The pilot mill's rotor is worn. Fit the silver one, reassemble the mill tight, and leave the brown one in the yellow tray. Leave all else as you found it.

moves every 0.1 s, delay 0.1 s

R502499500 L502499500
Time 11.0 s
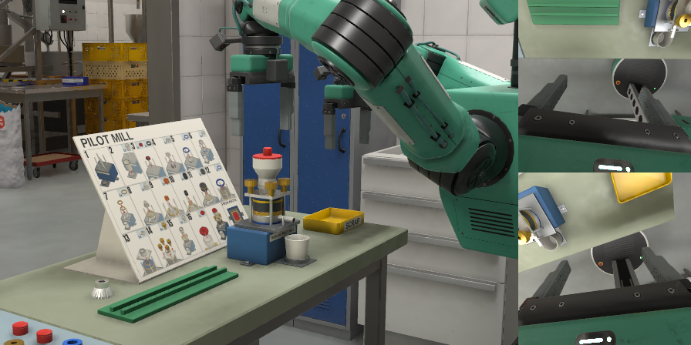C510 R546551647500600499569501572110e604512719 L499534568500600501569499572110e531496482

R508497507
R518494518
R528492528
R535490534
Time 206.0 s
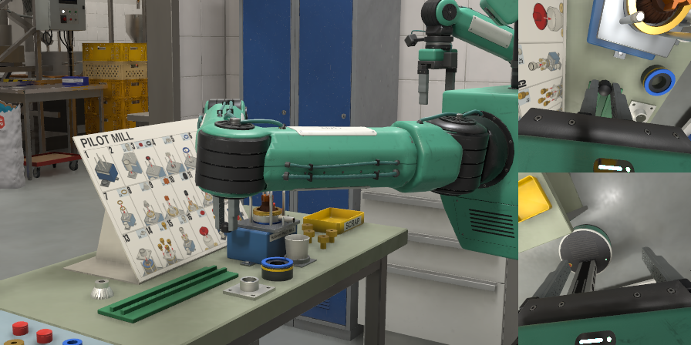C510 R608533712499600500569501572110e691513738 L482589605500600499585499447019e489539512

L501527499500502501500
L501513500
hold
hold
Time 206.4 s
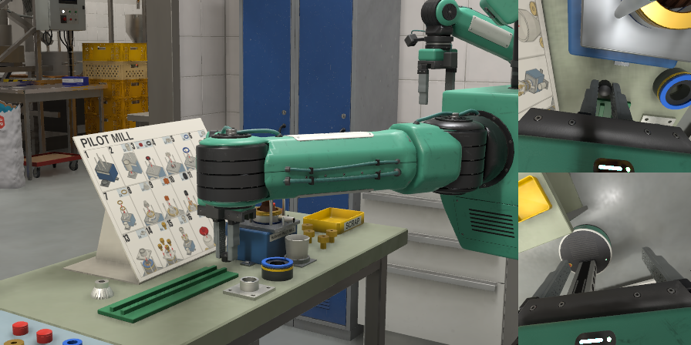C510 R608533712499600500569501572110e691513738 L482602605500600500581500441019e489542512

hold
hold
L501507499
L501513499
L501510499
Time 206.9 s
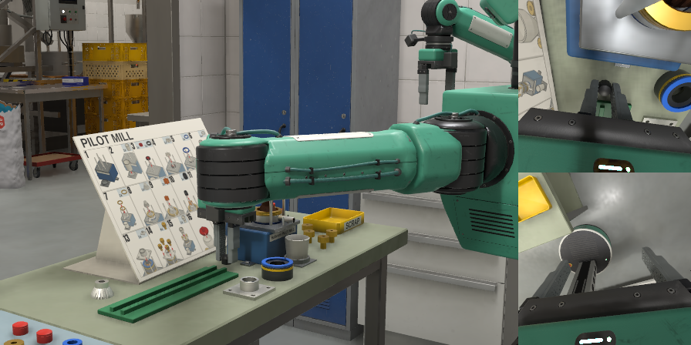C510 R609533712499600500569501572110e691513738 L482604605500600500581500441019e489542512

hold
hold
L500501499500500500514
hold
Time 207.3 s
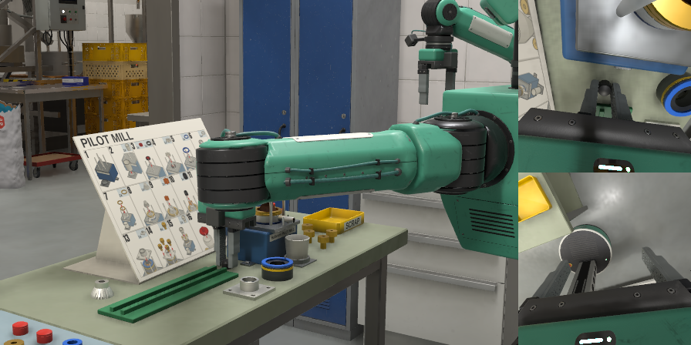C510 R609533712499600500569501572110e691513738 L482605605500600500581500441020e489543512

L501500500
hold
L501491500
L500478499
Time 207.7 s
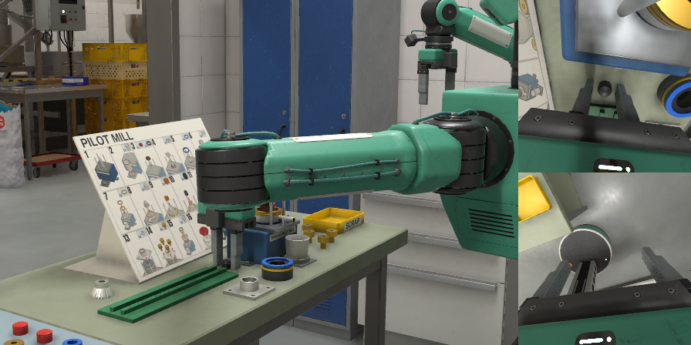C510 R608533712499600500569501572110e691513738 L482604605500600500581500441033e489543512

L501465499e500490501
L501455500e500486500
L502451502
L505450504500499500500
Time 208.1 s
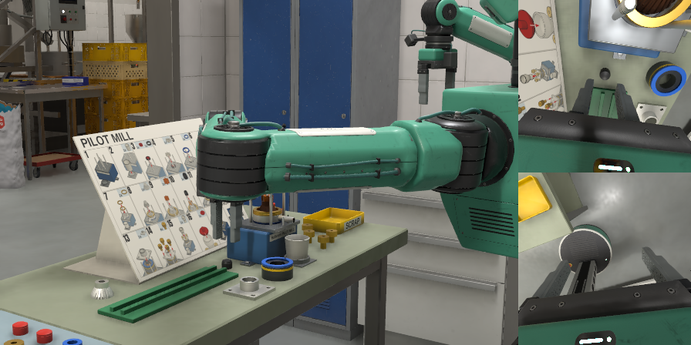C510 R609533712499600500569500572110e691513738 L482589605500600500581500441033e489539511

L510451509
L516454515500499500500
L523459522
L528466527500499500500e490479534
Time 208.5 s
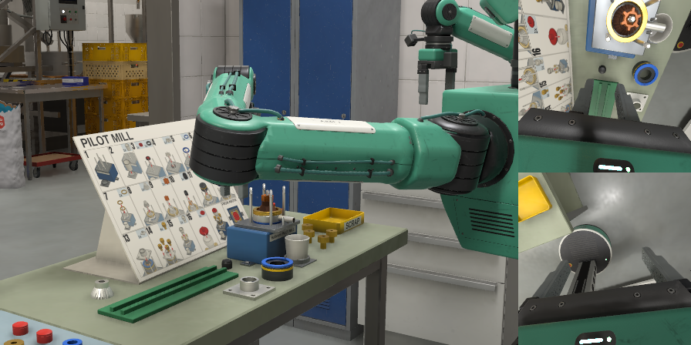C510 R608533712500600500569500572110e691513738 L487569610500600500582501443033e487534517

L531477530500498500500
L532491530
L526510524
L514528512
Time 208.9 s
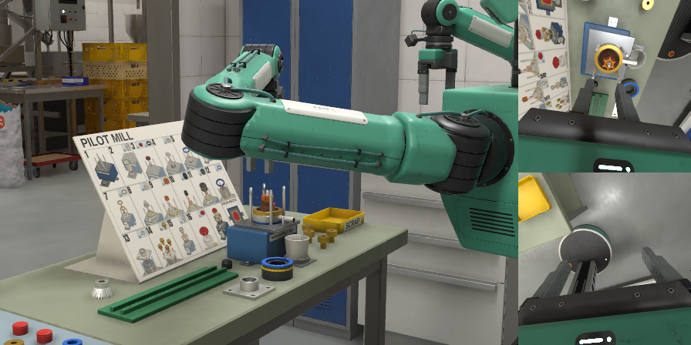C510 R609533712499600500569501572110e691513738 L500561623499600500583501444033e483526532

L505534503500499499500
L502529499
L501518498
L501507499
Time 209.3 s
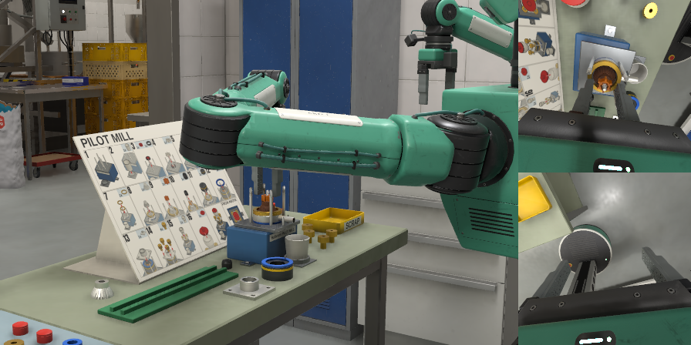C510 R608533712499600500569500572110e691513738 L502575625500600500583500445033e482531535

hold
hold
hold
L500499499500500500467
hold
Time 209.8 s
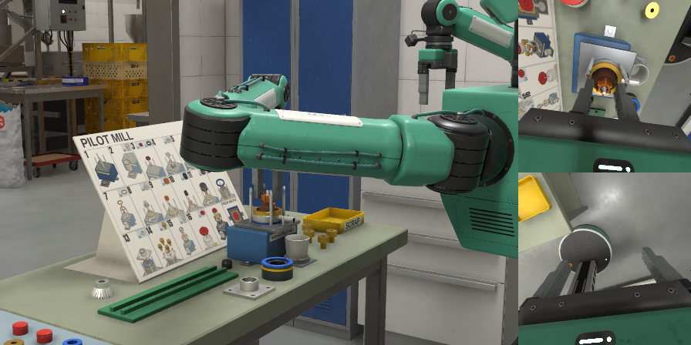C510 R609533712499600500569501572110e691513738 L502576625500600500583500445033e482532535

hold
hold
L501491499
L501478499e501489502
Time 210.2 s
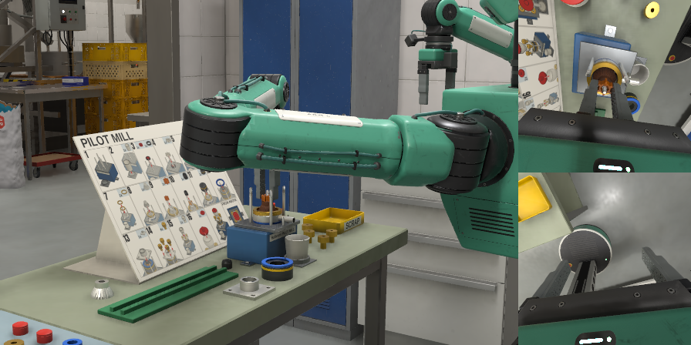C510 R609533712499600500569501572110e691513738 L502575625500600500583500445021e482532535

L499468494e502487496
L495464485e504490490
L491476473e507496475
L488499460
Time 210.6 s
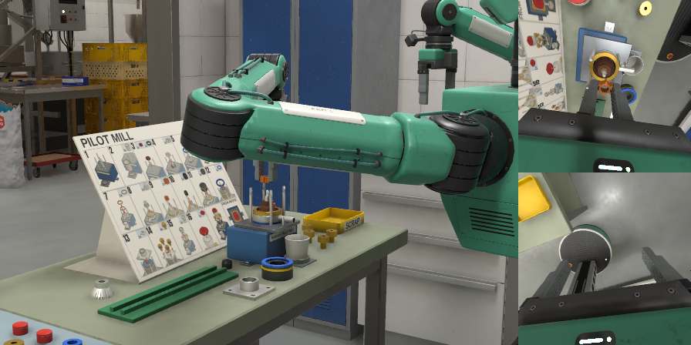C510 R609533713499600500569501572110e691513738 L501563622500600500583500445021e483527532

L486515453
L484519451
L484519452
L486519453500501501500
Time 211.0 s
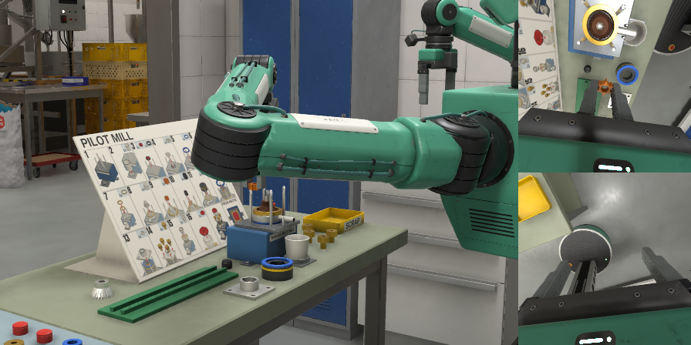C510 R608533712499600500569501572110e691513738 L495567603500600500583500445021e489533512

L486520453
L485519453
L485519453
L485519453
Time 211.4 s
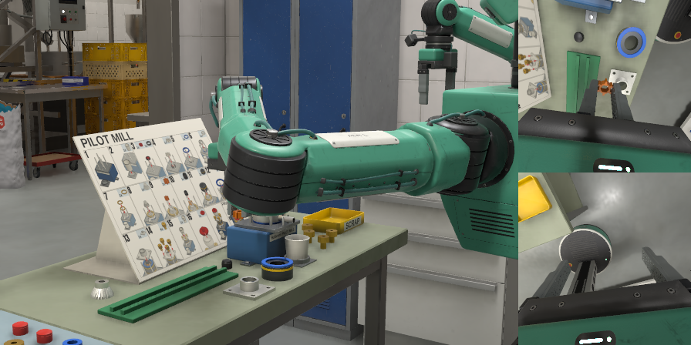C510 R609533712499600500569501572110e691513738 L488576582500600500583500444021e502540492

L485520453
L486521454
L488526460e530507478
L491533469e523505484
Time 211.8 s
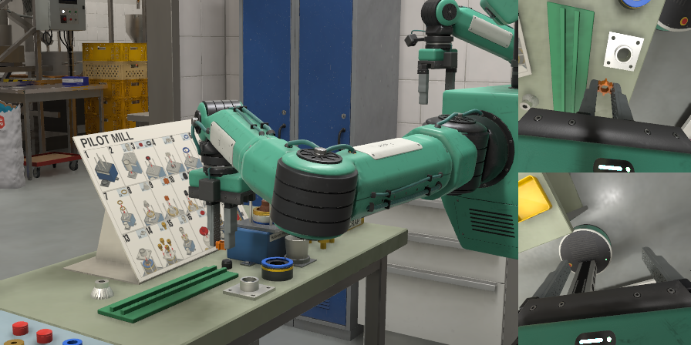C510 R608533712499600500569501572110e691513738 L481585562500600501583500444021e518544477

L494533480e515503490
L497528490e506502497
L500518497e502500498
L501507499
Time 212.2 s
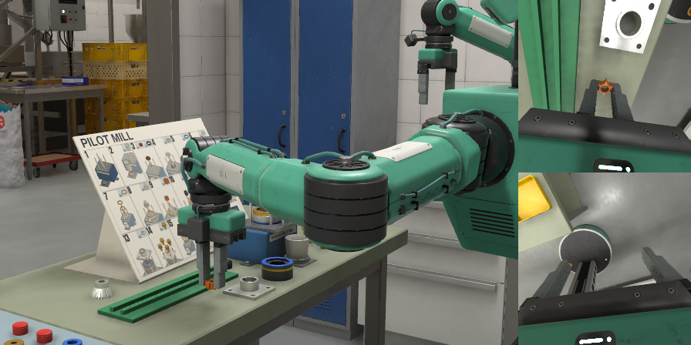C510 R608533712499600500569500572110e691513738 L477601552500600500583500444021e525546472

hold
hold
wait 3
L501499501
hold
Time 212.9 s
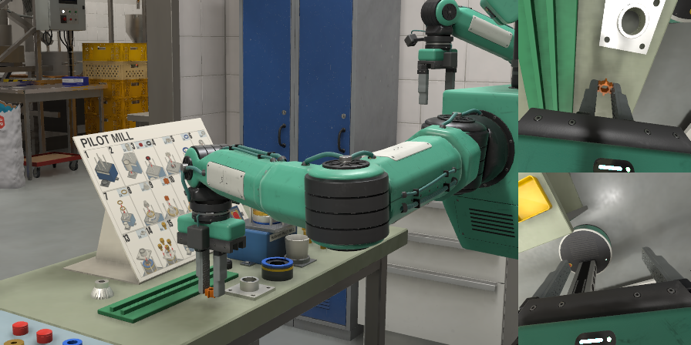C510 R608533712499600500569500572110e691513738 L477602552500600500583500444021e525546472

hold
hold
L501506500
L501513500
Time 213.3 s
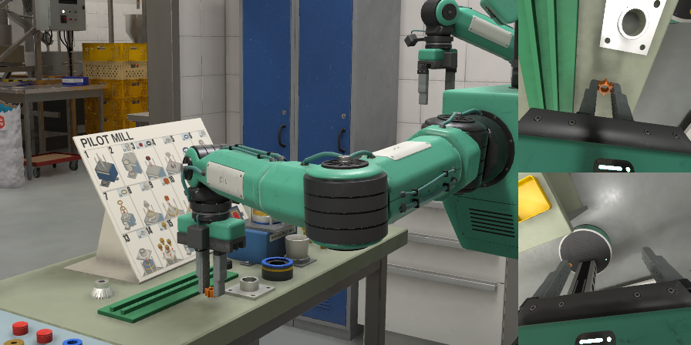C510 R608533712499600500569500572110e691513738 L477602552500600500583500444021e525546472

L501510500
hold
hold
L502499500500500500515
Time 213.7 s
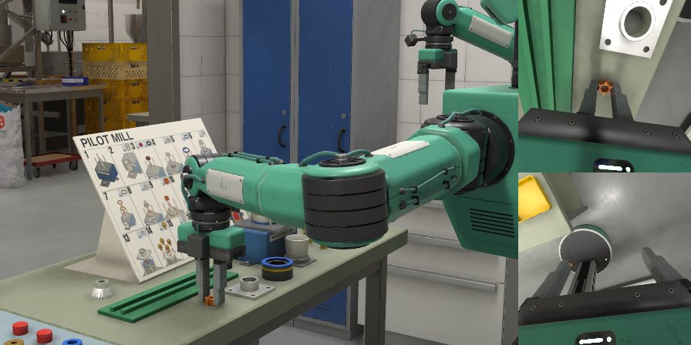C510 R608533712499600500569500572110e691513738 L477606552500600500583500444021e525545472

hold
hold
hold
L501492500
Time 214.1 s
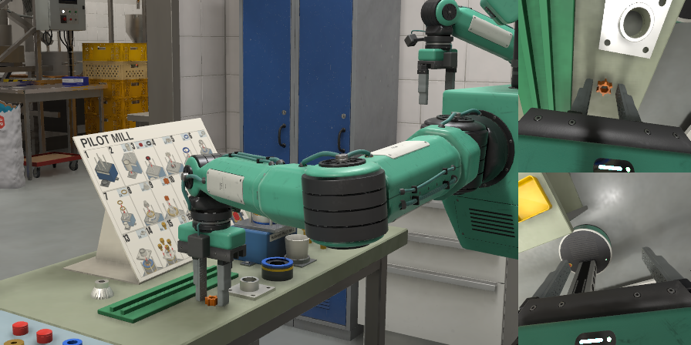C510 R608533712500600500569500572110e691513738 L478606552500600500583500444036e525545472

L501479500
L502467504
L504459512
L508460523
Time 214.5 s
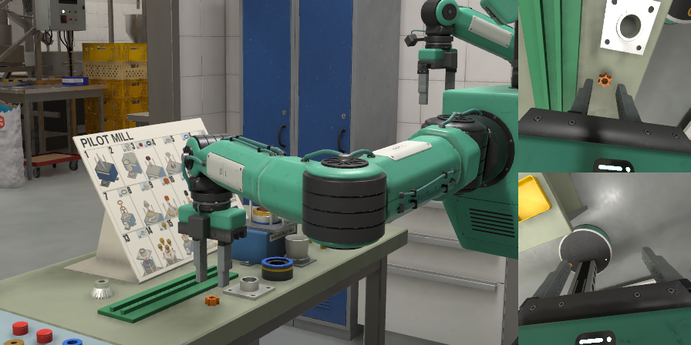C510 R608533712499600500569500572110e691513738 L478595554500600500583500444036e524545472

L512467534
L515474541
L517478544
L517480545
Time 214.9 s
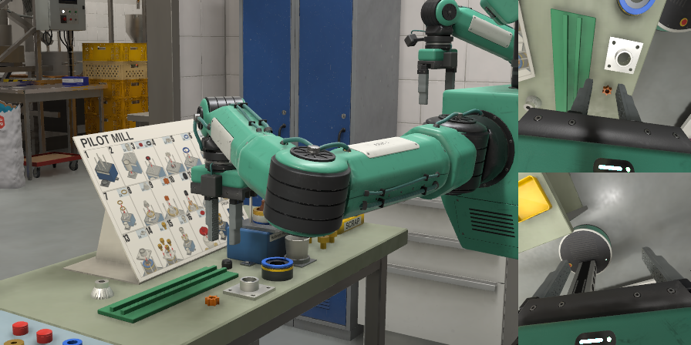C510 R608533712500600500569500572110e691513738 L483582569500600500583500444036e514543480

L516480545
L516480545e468486540
L516481545e470483542
L517480545
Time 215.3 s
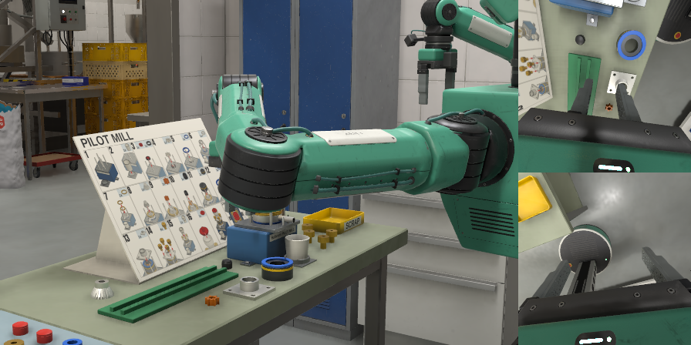C510 R608533712500600500569500572110e691513738 L490573589500600500583500444036e499539496

L517480545
L516480545
L516481544
L516487543e485484547
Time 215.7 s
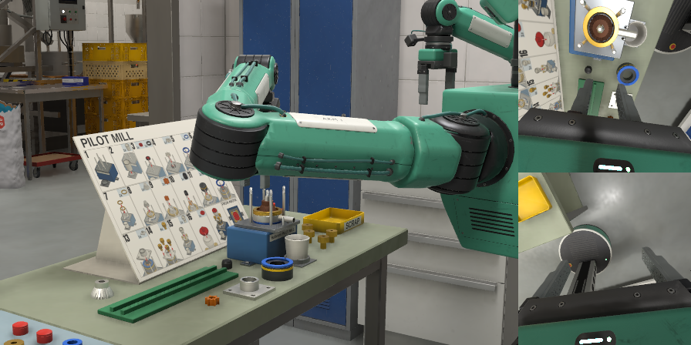C510 R608533712500600500569500572110e691513738 L497565609500600500583500444036e487532517

L515498542e488488543
L511513531e492497532
L506530514
L502535502
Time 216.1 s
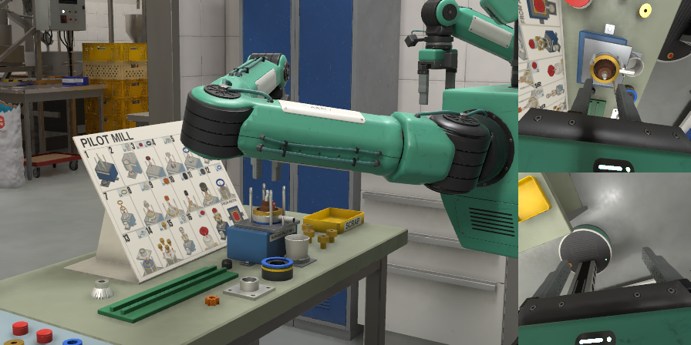C510 R609534713499600500569501572110e691513738 L502567625499600499583500444036e482527535

L501529498
L500517498
L501506499
hold
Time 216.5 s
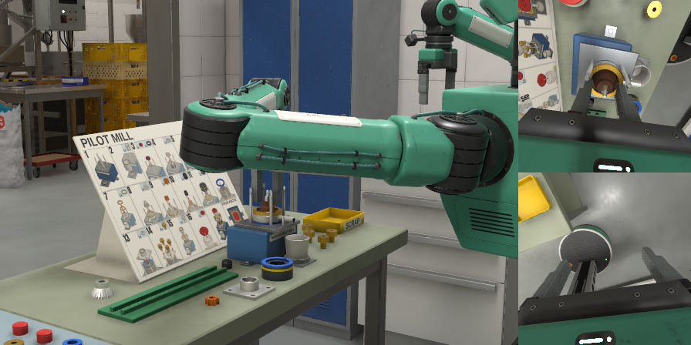C510 R609533712499600500569501572110e691513738 L502578625500600500583500444036e482532535

L501499499
hold
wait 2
L500500499
hold
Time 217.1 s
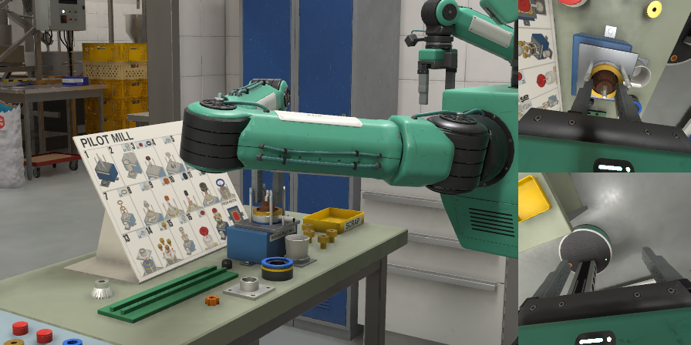C510 R609533712499600500569501572110e691513738 L502578625500600500583500444036e482532535

hold
hold
L501499499500499500464
hold
hold
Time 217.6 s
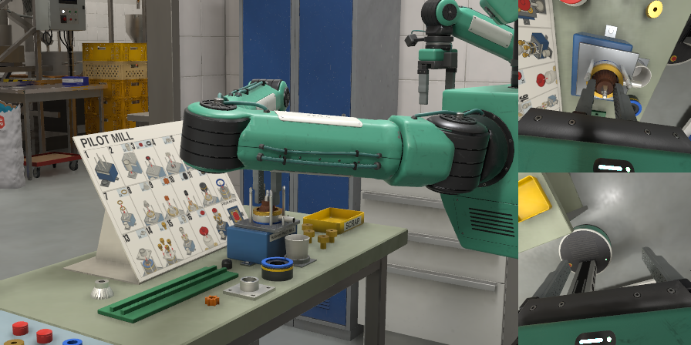C510 R609533712499600500569501572110e691513738 L502578625500600500583500445023e482532534

hold
L501491499
L500477499
L501463500
